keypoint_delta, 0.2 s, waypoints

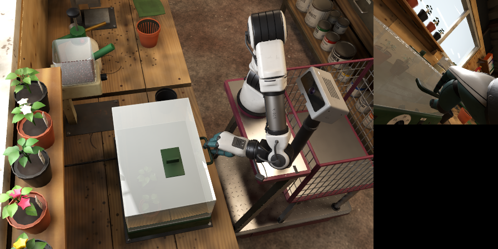R 150 1031 593, -54 79 29, -77 -60 20, 7, tips 15 32 123, 16 66 125, 6 44 66, -10 42 59. Camera 2080, 6 83 56, 100 -7 0

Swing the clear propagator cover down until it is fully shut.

R502476496518511495503504499t500495501i499504500m500500505r500499505
